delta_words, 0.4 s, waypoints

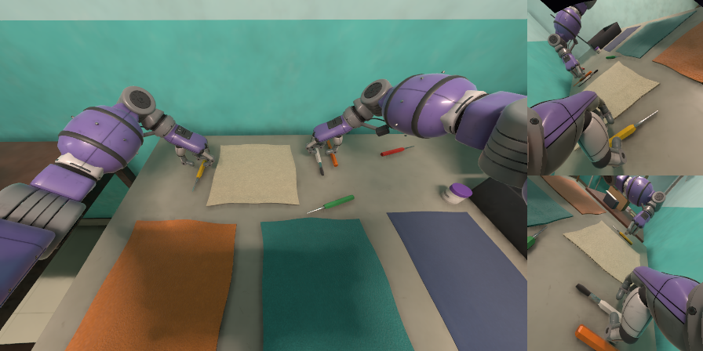R 193 403 451, 1 99 11, -100 1 2, 14, tips 17 26 106, 17 68 107, 6 44 75, -10 40 67. L -204 403 393, 0 100 4, -100 0 6, 15, tips 17 -26 107, 17 -68 108, 6 -43 74, -10 -40 66. Base. Head 0 49. Camera 427, 0 75 66, 100 0 0

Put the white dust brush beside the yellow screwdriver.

R down 17 tipaway 0 open 1t500499500i500500500m500501500r500500500 L down 18 tipaway 0 close 1t500500500i500499500m500500501r500500501 B500500500
